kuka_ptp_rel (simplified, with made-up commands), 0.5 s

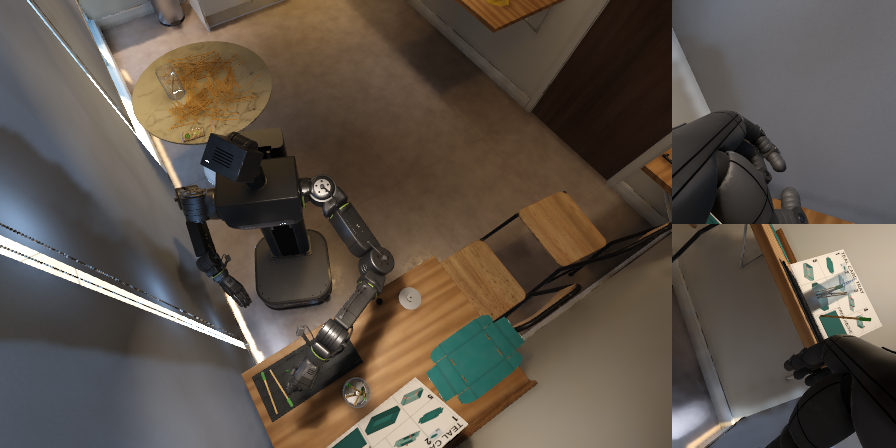R joints -45 24 0 136 -134 35 124, 301 -171 797, 45 4 -89, 56 77 32, 81, tips 13 -10 103, 18 89 104, 3 90 105, -11 90 102, -24 88 86. L joints 75 32 -58 83 78 -52 29, 645 45 1115, 5 -55 -84, -90 34 -28, 8, tips 14 -25 90, 15 -54 91, 5 -36 62, -8 -34 55, -18 -33 50. Torso joints 723. Base. Camera 676 181 2205, -42 5 -91, 13 99 0

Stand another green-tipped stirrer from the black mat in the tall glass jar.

R: PTP_REL {A1 0.04, A2 0.03, A3 -0.13, A4 -0.27, A5 0.08, A6 -0.24, A7 -0.17}
L: PTP_REL {A1 -0.37, A2 -6.71, A3 -9.36, A4 -0.11, A5 -8.66, A6 0.63, A7 -7.47}
SET_torso({t1 1.4})
